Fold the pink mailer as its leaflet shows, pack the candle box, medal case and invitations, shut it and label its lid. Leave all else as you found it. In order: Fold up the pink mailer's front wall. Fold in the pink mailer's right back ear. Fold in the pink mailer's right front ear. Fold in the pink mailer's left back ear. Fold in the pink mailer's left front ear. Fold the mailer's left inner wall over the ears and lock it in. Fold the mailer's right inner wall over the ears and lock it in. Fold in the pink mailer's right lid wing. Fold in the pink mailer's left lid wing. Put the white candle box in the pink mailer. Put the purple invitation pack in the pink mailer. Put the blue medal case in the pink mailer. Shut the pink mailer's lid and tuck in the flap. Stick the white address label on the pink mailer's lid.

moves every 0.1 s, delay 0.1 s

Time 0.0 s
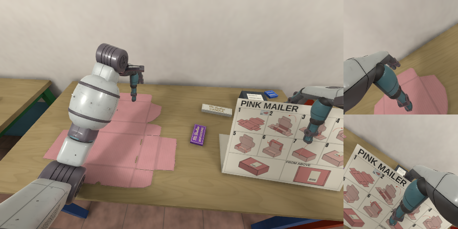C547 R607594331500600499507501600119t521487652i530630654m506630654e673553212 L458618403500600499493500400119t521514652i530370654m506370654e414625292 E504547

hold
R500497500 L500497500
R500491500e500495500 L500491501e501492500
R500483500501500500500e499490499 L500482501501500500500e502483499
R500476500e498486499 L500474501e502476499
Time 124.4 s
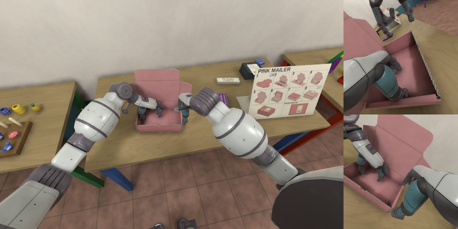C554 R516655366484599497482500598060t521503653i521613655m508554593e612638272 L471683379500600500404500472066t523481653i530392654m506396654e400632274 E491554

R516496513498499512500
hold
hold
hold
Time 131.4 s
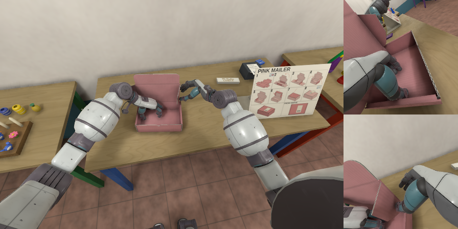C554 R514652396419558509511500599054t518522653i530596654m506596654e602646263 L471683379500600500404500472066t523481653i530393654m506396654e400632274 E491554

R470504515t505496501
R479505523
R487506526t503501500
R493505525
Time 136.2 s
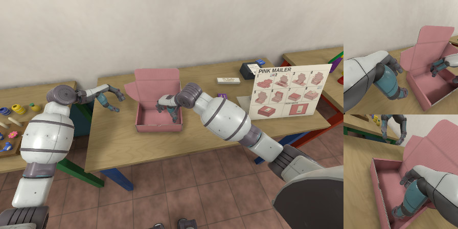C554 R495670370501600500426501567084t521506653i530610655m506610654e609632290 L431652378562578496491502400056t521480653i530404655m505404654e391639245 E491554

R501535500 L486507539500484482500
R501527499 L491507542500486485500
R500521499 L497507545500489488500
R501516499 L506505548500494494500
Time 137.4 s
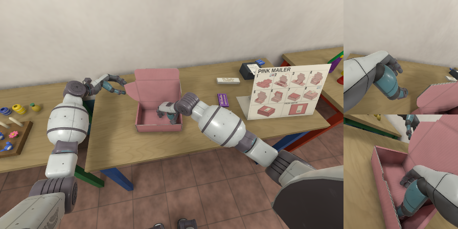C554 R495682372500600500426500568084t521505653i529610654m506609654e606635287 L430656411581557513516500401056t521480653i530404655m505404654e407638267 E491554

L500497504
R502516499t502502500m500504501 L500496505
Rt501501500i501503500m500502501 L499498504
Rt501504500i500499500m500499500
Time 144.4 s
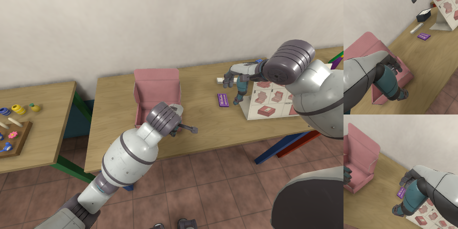C554 R567611359499600500487500599075t522510653i530606655m506606655e656595266 L507649341499600500482500402065t521484653i530399655m505399654e423650252 E491554

R531479503500509499500
R513494502
R502501501
hold
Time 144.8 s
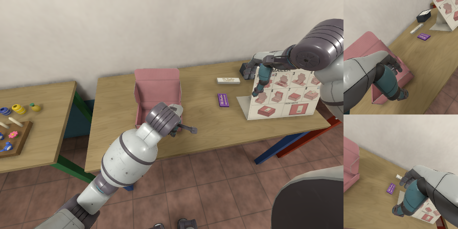C554 R582601361500600501501499600075t522510653i530606655m506606655e661589262 L507649341500600500482500402065t521484653i530399655m505399654e423650252 E491554

R499500500
hold
R500500499 L500500499
R500499498 L500499498
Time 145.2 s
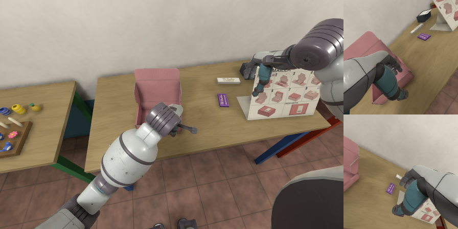C554 R582601361500600501501499600075t522510653i530606655m506606655e662589262 L507649341500600500482500402065t521484653i530399655m505399654e423650252 E491554

hold
hold
hold
hold
B500498501
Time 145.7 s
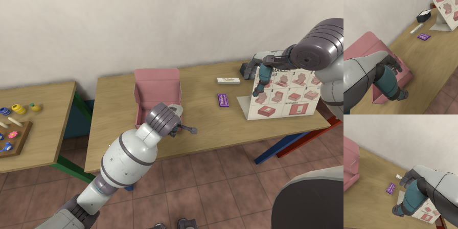C554 R582601360500600501501499600075t522510653i530606655m506606655e662589262 L507649340500600500482500402065t521484653i530399655m505399654e423650252 E491554

B501496502
B501493503
B501489505
B501486506
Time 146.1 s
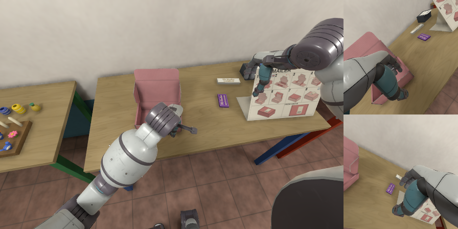C554 R582601360500600501501499600075t522510653i530606655m506606655e662589262 L507649340500600500482500402065t521484653i530399655m505399654e423650252 E491554

R502501500 B502483507
B503481508
B503478510
B503475511
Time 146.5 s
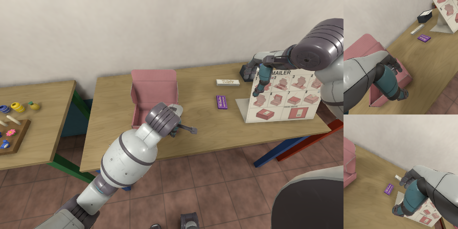C554 R582601360500600501501499600075t522510653i530606655m506606655e661589261 L507649341500600500482501402065t521484653i530399655m505399654e422650252 E491554

B503473512
B503471513
B503469514
B504467515
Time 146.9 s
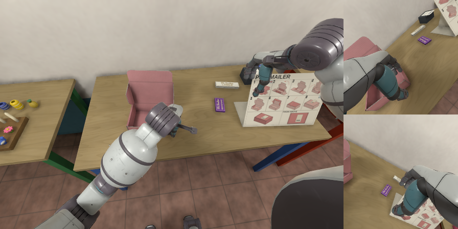C554 R582601360500600500501500600075t522510653i530606655m506606655e660589261 L507649340500600500482500402065t521484653i530399655m505399654e421650252 E491554

B505465516
B505464516
B505462517
L500500500 B504461517
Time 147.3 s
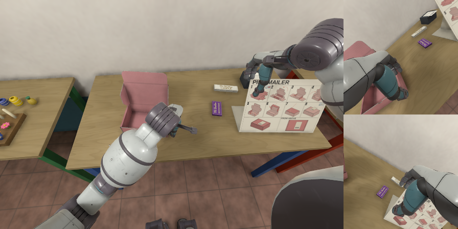C554 R582601360500600500501500600075t522510653i530606655m506606655e660589260 L507649340500600500482500402065t521484653i530399655m505399654e421650252 E491554

B504461518
B505460518
B505459518
B505459518
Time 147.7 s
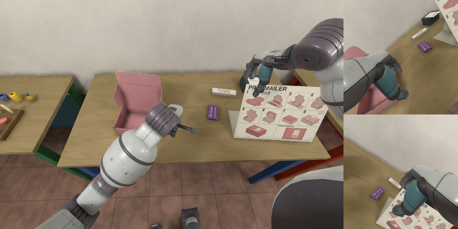C554 R582601360500600501501499600075t522510653i530606655m506606655e660589261 L507649341500600501482501402065t521484653i530399655m505399654e421650252 E491554

B505460518
B505460518
B505460518
B505461517
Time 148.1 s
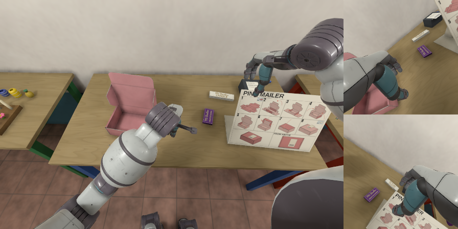C554 R582601360500600500501500600075t522510653i530606655m506606655e660589260 L506649340500600500482500402065t521484653i530399655m505399654e421650252 E491554

B505462517
B505463516
B504464516
B504466515
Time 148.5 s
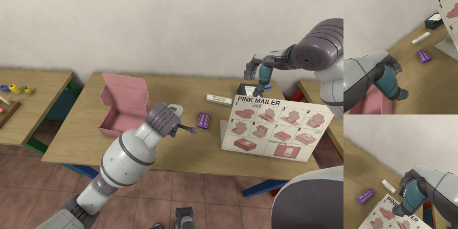C554 R582601360500600500501500600075t522510653i530606655m506606655e660589260 L506649340500600500482500402065t521484653i530399655m505399654e421650252 E491554

B504468514
B504471513
B503473513
B503475512
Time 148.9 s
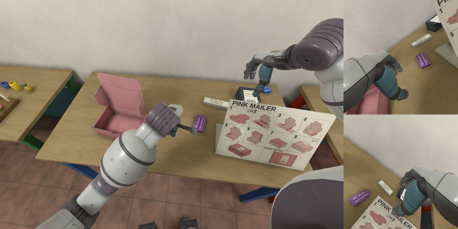C554 R582601360500600500501500600075t522510653i530606655m506606655e660589261 L506649340500600500482500402065t521484653i530399655m505399654e421650252 E491554

B503477510
B502479509
B502482508
B501485506
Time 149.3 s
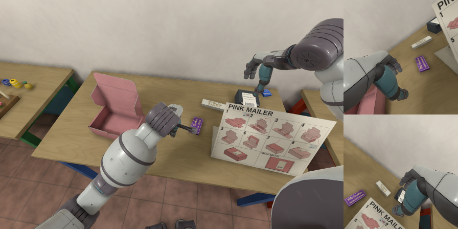C554 R582601360500600500501500600075t522510653i530606655m506606655e661589261 L506649340500600500482500402065t521484653i530399655m505399654e422650252 E491554

B501489505
B501492504
B501495503
hold
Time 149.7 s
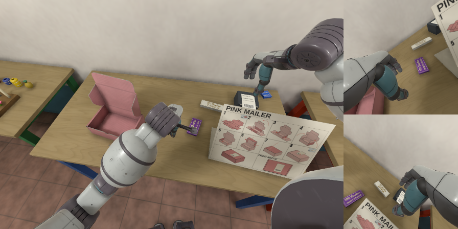C554 R582601360500600500501500600075t522510653i530606655m506606655e661589262 L506649340500600500482500402065t521484653i530399655m505399654e422650252 E491554

hold
hold
R520500514500509500500 L515501519500501500500
R541502528500518500500 L531502539500503500500
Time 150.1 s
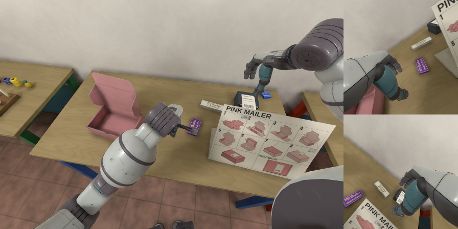C554 R582601361500600500502500600075t522510653i530606655m506606655e662589262 L507649341500600500482500402065t521484653i530399655m505399654e423650252 E491554

R553504537500522500500 L540503550500503500500e527487547
R553505537500522500500 L540504550500503500500e517480552
R551502535500523500500 L538502548500503500500e520479548
R549500534501523500500 L536501546501503499500
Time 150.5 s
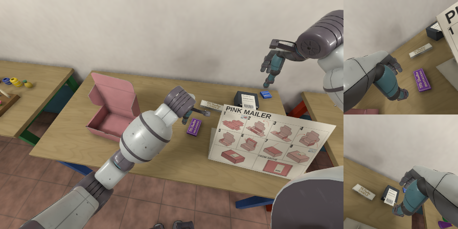C554 R603602375500600499533501595075t522510653i530606655m506606655e661588263 L522651360499600500478499403065t521484653i530399655m505399654e432645269 E491554

R550501533501523499500 L537501542501504499500
R551504533501522499500 L539503539500504498500
R551507535501522499500 L539503535500503497500e528484526
R549512534502523500500 L538503531500503497500e515476532
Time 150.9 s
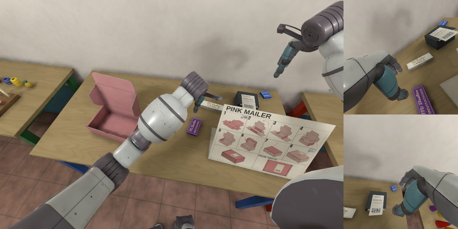C554 R624603390499600500561501579075t522510653i530606655m506606655e659588271 L539652378501600498473499404065t521484653i530399655m505399654e446638285 E491554

R545518532503523500500 L537503528501503497500e505470537
R541524530504522501500 L535502525501503496500e504467537
R536533527505521501500 L536504522500503495500e507468534
R533539525507521501500 L536502523499503495500e510466533
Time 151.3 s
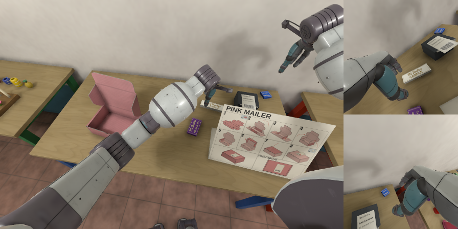C554 R642612403497600503584501555075t522510653i530606655m506606655e654592280 L554653389504600498469499405065t521484653i530399655m505399654e451626299 E491554

R531543524507520501500 L537503523499503496500e514464531
R530543523507519502500 L534502522500502496500e516466527
R528544523508519502500 L521501514500501497500e510478516
R525542520507518501500
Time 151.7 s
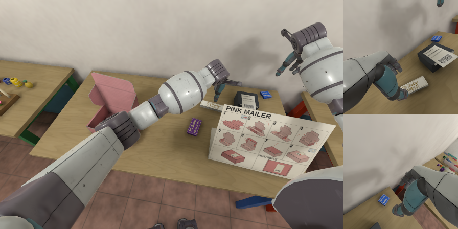C554 R655629413495599513596501529075t522510653i530606655m506606655e645600285 L569654398509600497465500406065t521484653i530399655m505399654e457611312 E491554

R515526512504512500500
R505508505 L499498500
hold
R500501499501500499500
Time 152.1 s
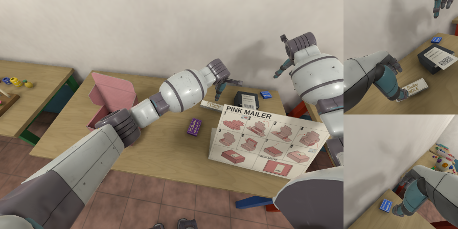C554 R661638418497598518599501515075t522510653i530606655m506606655e640605290 L570654399510599497465500406065t521484653i530399655m505399654e458609313 E491554

hold
hold
hold
R500500501 L500500501
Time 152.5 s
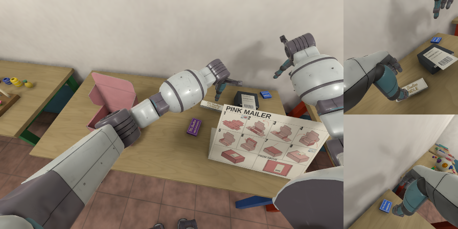C554 R660638418497598519599500515075t522510653i530606655m506606655e639605289 L570654399510599497465500406065t521484653i530399655m505399654e458609313 E491554

hold
hold
hold
L501520500500500501500e496492506
L501539499501500502500e495485511
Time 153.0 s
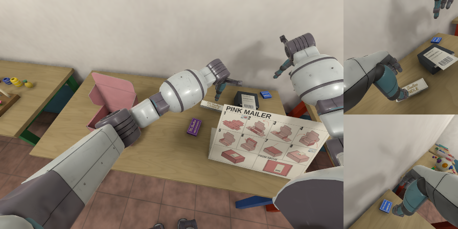C554 R661638419497598519599500515075t522510653i530606655m506606655e639605290 L570654399510599497465500406065t521484653i530399655m505399654e458609313 E491554

R500500501 L499547500501500502500e496484511
L500542500501500501500e500486509
L499535500500500501500e503490506
L500529499e505498501
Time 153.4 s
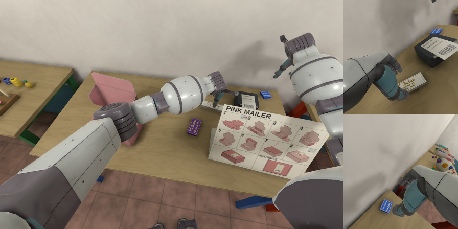C554 R661638419497598519599500515075t522510653i530606655m506606655e639605290 L570671399507600498465500406065t521484653i530399655m505399654e457603318 E491554

L500524500
L500523500
L500514500
hold
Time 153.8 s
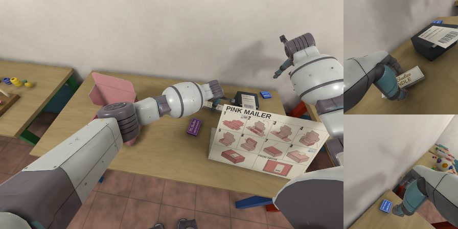C554 R661638419497598519599500515075t522510653i530606655m506606655e639605290 L570682399506600497465500406065t521484653i530399655m505399654e460604317 E491554

Lm501499501
hold
Lt500497500i500502500m501501501
L500501500t500495500i500505500m500504501
L500500500
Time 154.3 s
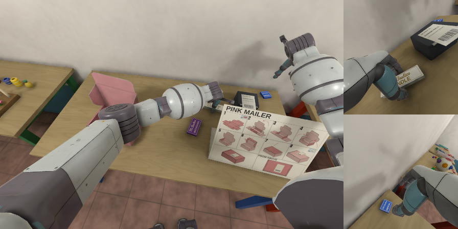C554 R661638419497598519599500515075t522510653i530606655m506606655e639605290 L570683399507600498465501406064t521484653i530400655m506400654e460604317 E491554

L500500500t500496500i500505500m500505500
Lt500496500i500505500m500505500
Lt500496500i500505500m500505500
Lt500496500i500505500m500505500
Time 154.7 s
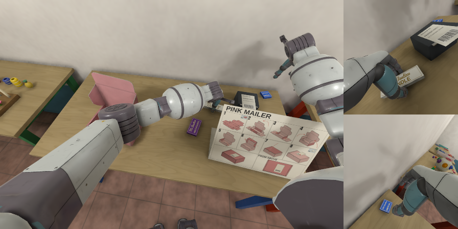C554 R661638419497598519599500515075t522510653i530606655m506606655e639605290 L570683399507600498465500406054t522479653i530406655m506404654e460604317 E491554

Lt500496500i500505500m500505500
Lt500496500i500505500m500505500
L500500500t500495500i500505500m500505500
Lt500501500i500500499m500505500
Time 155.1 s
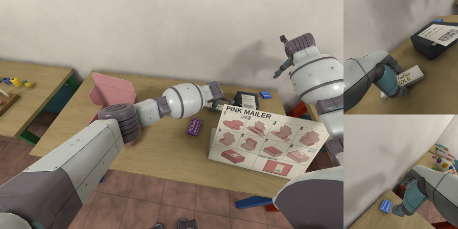C554 R661638419497598519599500515075t522510653i530606655m506606655e639605290 L570683399507600498465500406044t522475654i530412655m506410654e460604317 E491554

Li500499500m500505500
Lt500492498i500505499m500501499
Lt501483497i500510499m500502499
Lt501479495i500513497m500503498
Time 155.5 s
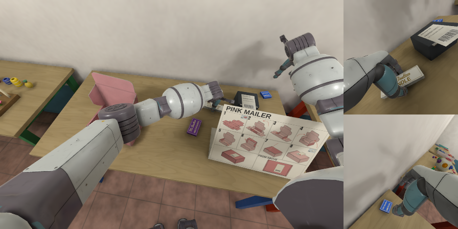C554 R661638419497598519599500515075t522510653i530606655m506606655e639605290 L570683399507600498465500406042t522475654i530413655m506413655e460604317 E491554

Lt501481496m500505498
hold
hold
L500500499
